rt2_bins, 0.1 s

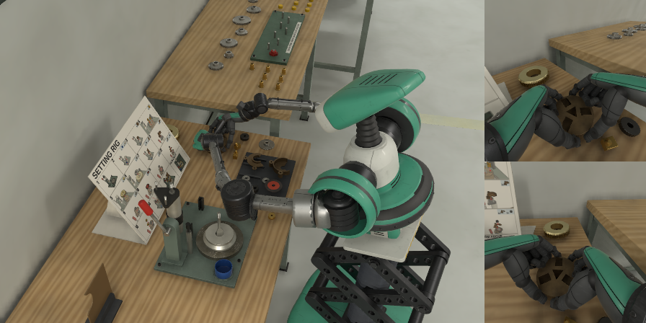R 681 -123 25, 9 57 -82, 99 -15 0, 54, tips 15 0 124, 15 94 125, 6 44 72, -10 40 64, -21 40 58. L 686 -94 25, -8 -56 -82, -99 16 -1, 55, tips 15 1 125, 15 -94 126, 6 -44 72, -10 -40 64, -21 -39 58. Base. Camera -147 1186 1321, 36 -65 -67, -87 -49 1

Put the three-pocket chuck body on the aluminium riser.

0 128 129 128 128 128 128 153 128 129 127 128 127 127 129 128 127 128 128 126 128 128 128 128 127 128 128 128 128 151 128 128 127 129 129 127 128 128 126 128 128 126 128 127 127 128 128 128
